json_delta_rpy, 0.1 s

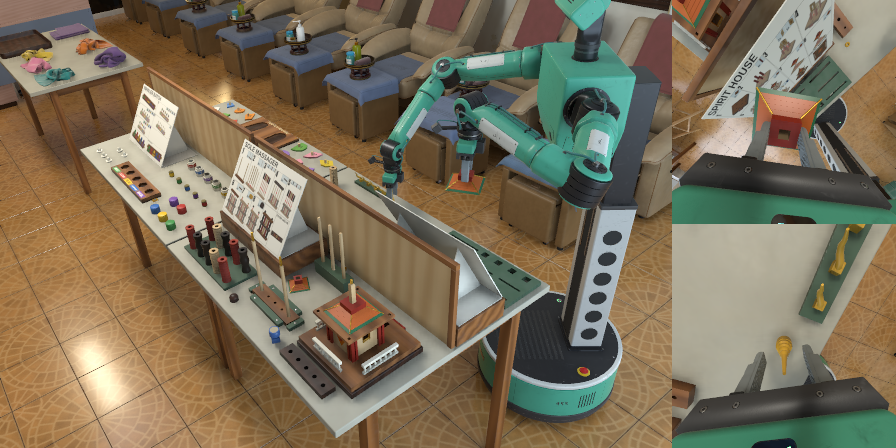R 664 -169 874, 0 -1 -100, -31 -95 1, 54. L 446 361 1280, 0 0 -100, -29 -96 0, 39. Base. Camera 655 1879 2166, 10 -82 -57, -100 -7 -7

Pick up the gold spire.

{"right": {"position": {"x": 0.0, "y": 0.0, "z": -9.4}}, "left": {"grip": 0.28}}
